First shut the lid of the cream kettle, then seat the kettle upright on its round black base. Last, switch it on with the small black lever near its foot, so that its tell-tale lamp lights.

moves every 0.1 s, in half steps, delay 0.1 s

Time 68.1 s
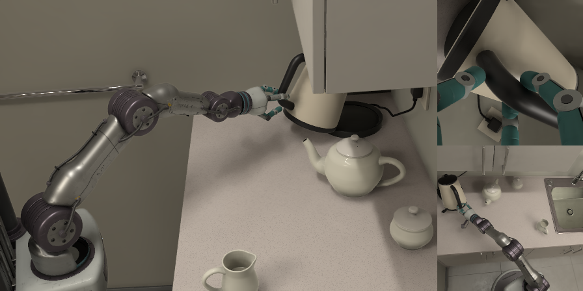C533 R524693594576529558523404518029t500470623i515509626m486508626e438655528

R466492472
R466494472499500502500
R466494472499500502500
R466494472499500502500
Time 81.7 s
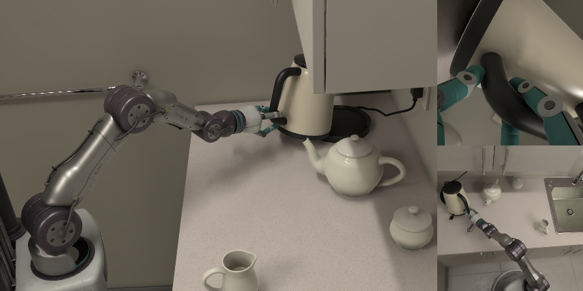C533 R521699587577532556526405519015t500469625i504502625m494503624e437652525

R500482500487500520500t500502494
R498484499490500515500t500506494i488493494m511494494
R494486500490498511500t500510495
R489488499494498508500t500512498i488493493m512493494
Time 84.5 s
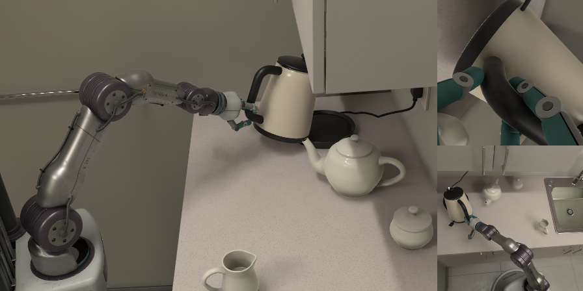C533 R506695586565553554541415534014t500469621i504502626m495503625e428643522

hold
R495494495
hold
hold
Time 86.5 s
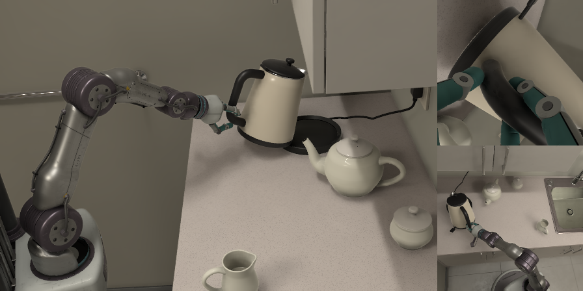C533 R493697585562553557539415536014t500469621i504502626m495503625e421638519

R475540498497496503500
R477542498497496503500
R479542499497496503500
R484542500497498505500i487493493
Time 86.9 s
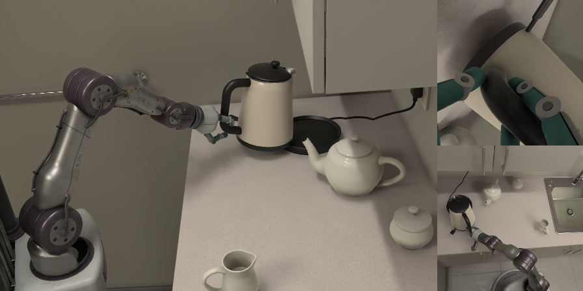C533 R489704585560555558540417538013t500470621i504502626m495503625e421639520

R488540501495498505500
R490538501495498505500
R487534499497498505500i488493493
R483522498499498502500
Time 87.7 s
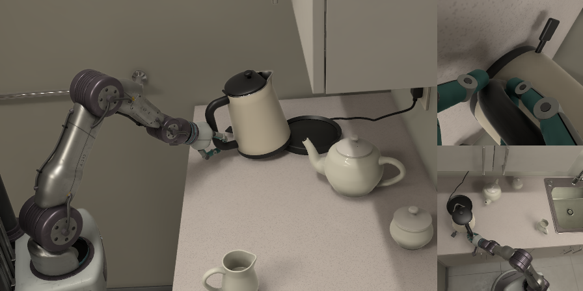C533 R482716586556559558541419543010t500475620i503502626m494503626e422641524

hold
Rt500504499
R499500496t500503499m514492493
hold
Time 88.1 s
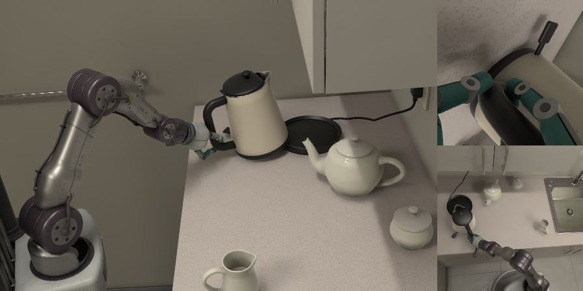C533 R481716586555560558541420543009t500476620i503501626m494503626e422641524

hold
R494498493
R488498487
R483498482502500499500
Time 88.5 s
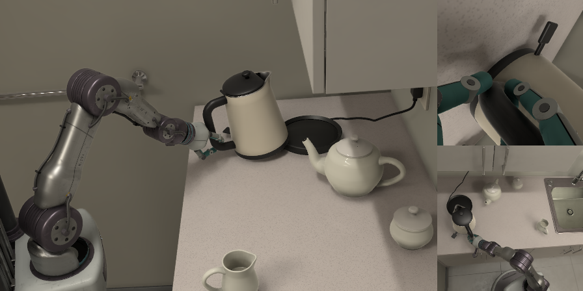C533 R480716585555560558541420543009t500476620i501501625m493504627e422641524

R478498479501498498500
R477498477
R479496475
R482496478502500499500
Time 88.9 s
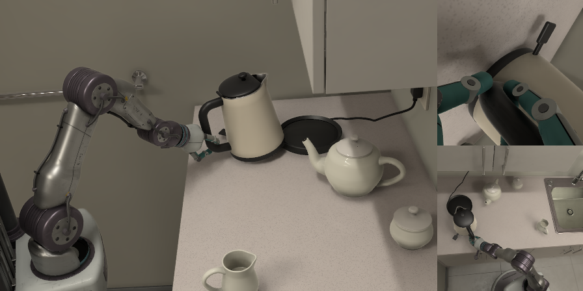C533 R476716583555559559540419543008t500477620i500500625m493504627e419638522

R484494479
R487496481
R489494480
R489496480501500498500
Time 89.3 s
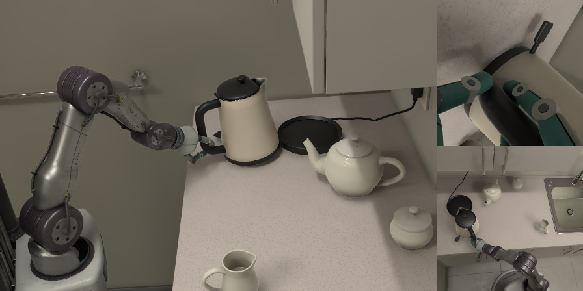C533 R473715581555558560540419543008t500477620i500500625m492505627e418637520

R489494480
R484496477
R481496474501500498500
R478498471
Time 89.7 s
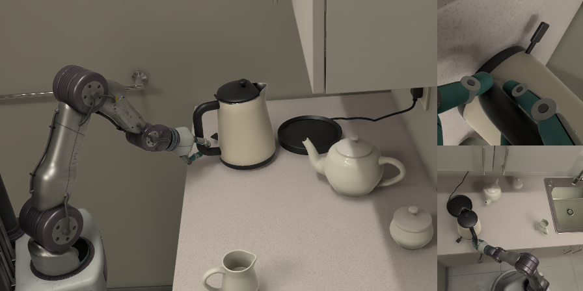C533 R470715578555558561539418542009t500477620i500500624m492505628e416635518

R478496473501498496500
R486498477
R496498485501500498500
hold
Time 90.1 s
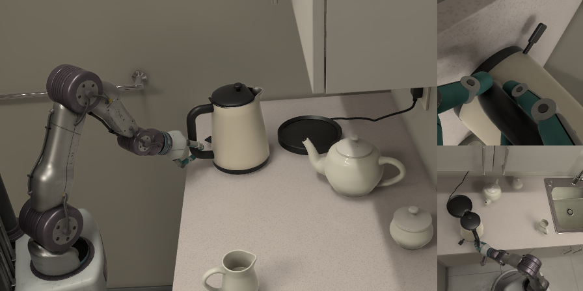C533 R466714575555556562538417542009t500476620i500500624m492505628e414634517

hold
R509498479499504498500
R514498467499506496500
R521498455501510496500
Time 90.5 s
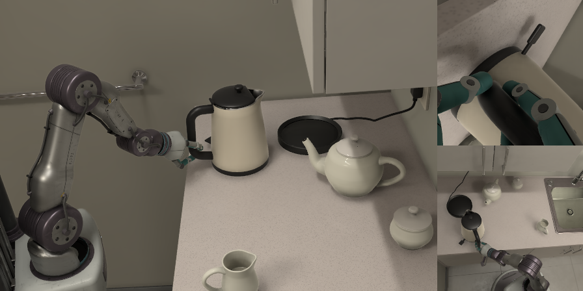C533 R466714574556556561539417541009t500476620i500500624m492505628e414634516

R527498447501512496500
R531498444499514498500
R535498445499514498500t500505499
R538498447499514498500
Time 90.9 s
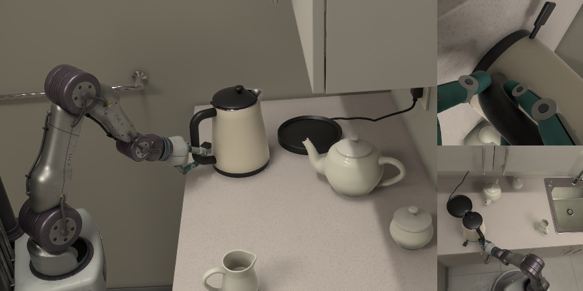C533 R470714566560556556541417538010t500474620i500500624m492505627e415633513

R540500446501516496500
R544500447501516496500
R546500448499516496500
R549500450499516496500
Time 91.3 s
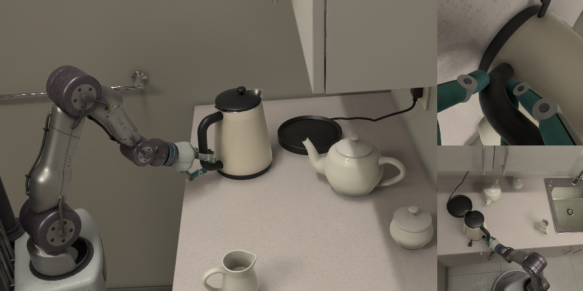C533 R476714558566556550545417534012t500473620i501501625m492505627e417633511

R552500453501516496500
R549500458501514496500i489494493
R542500464499510496500i488493492
R530502471t500509498i487493492m515491492
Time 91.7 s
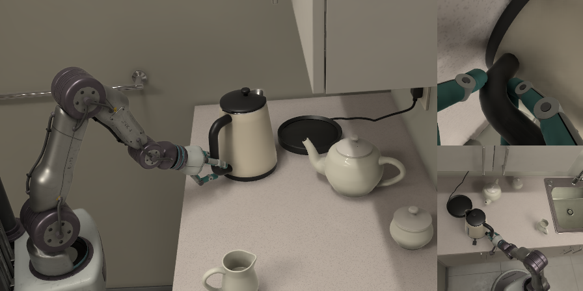C533 R483714552569556545547417530014t500472621i503502626m492504627e419633510

R519502478499504496500i486492492
Ri486492491
R512502484
Rt500493500i502501499m500500499
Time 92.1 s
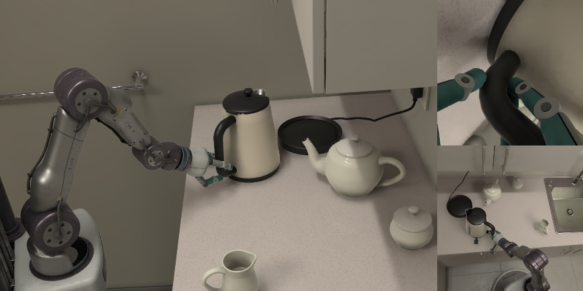C533 R485714550570556544548417530014t500471621i503502626m492504627e420634509

Rt500474500i508504501m490506501
Rt500474500m481511505
Rt500478498i508504500m481511504
Rt500495500i508504499m481511502
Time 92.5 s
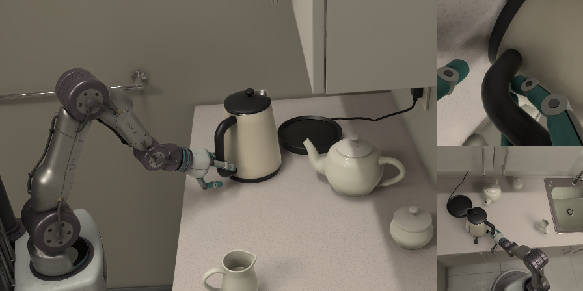C533 R486714549571556543547417530044t500448621i509505627m480511630e420634509

Rt500502502i508504500m481511500
Ri506504499m482510499
Ri503502498m485508497
Rm491505497
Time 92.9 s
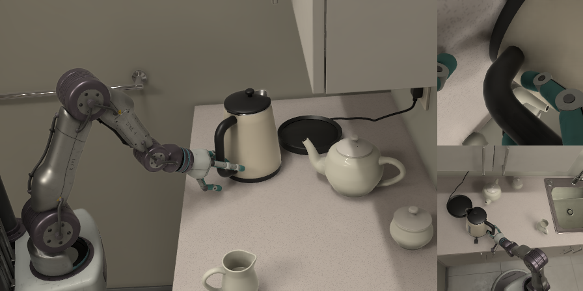C533 R486714549571555543547417530066t500447622i517510625m459524631e420634509

Rm491505497
Rm488507495
Rm488507495
Rm488507494
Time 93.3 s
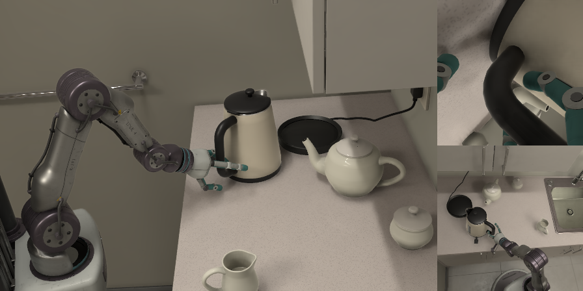C533 R486714549572555543547417530075t500447623i517510624m448530627e420634509

Rm490506495
Rm493504496
R501500498
R503502497
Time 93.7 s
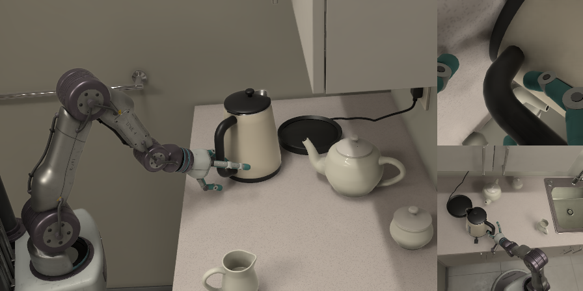C533 R486714549572555543547417530084t500447623i517510624m437537621e420634509

hold
R501502498
hold
hold
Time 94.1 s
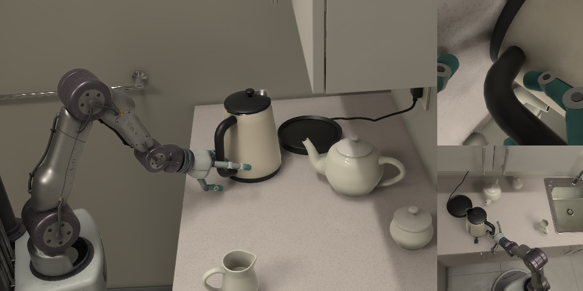C533 R487715549572555543547417530085t500447623i517510624m435537620e421634509

R490494492496498501500
R477486485490494503500
R461478479482488503500
R452476475478484502500
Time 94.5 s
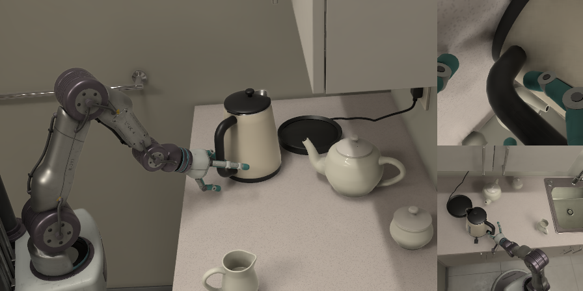C533 R484713547570558542547419535085t500447623i517510624m435537620e416632506

R452476474476482502500
R456476474475482500500
R461480479475480498500
R468484482476480496500
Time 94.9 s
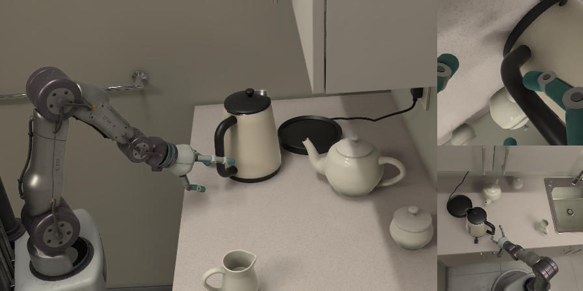C533 R474708542565565540541426554085t500447623i517510624m435537620e405627500

R475486484476478496500
R477486485476478496500
R480486487476476496500
R480488487476476494500
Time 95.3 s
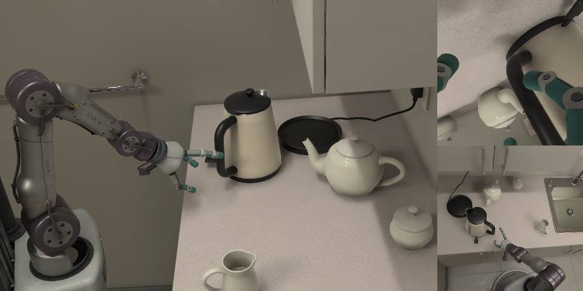C533 R468706540561570538529436571085t500447623i517510624m435537620e398626496

R482490488478476494500
R485492491480476493500
R491496496480476493500
R494500502481474491500
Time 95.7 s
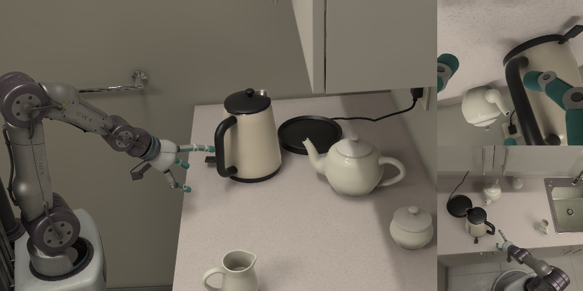C533 R464704538558573537515446583085t500447623i517510624m435537620e395626493

R498502507482474488500
R500504508482474488500
R503506510483476490500
R507508511485478490500
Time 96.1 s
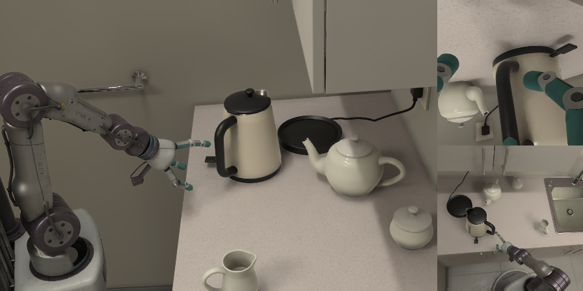C533 R463704540557573537492459591085t500447623i517510624m435537620e395626494

R516514514488480487500
R523520517492482486500
R527522518494486487500
R524520514495490489500
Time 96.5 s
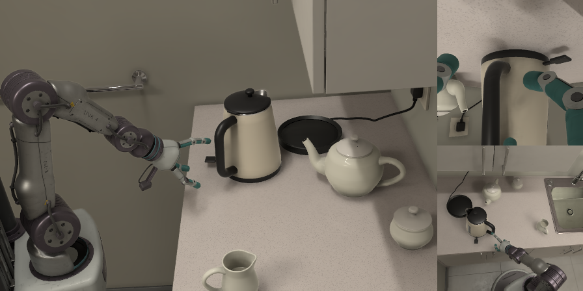C533 R466707543558572539478468592085t500447623i517510624m435537620e400626497

R514512507
hold
R501498498
hold
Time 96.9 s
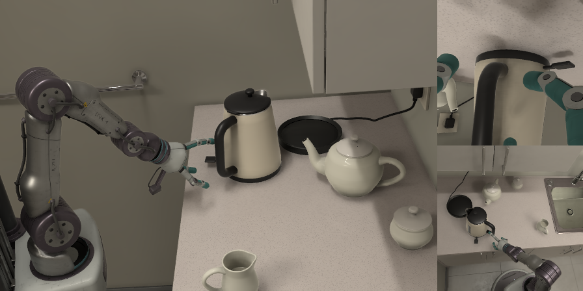C533 R469710545559570540472471592085t500447623i517510624m435537620e404627500

R501500498502500499500
R506502498503500495500
R511504501506500490500
R518506504509502487500
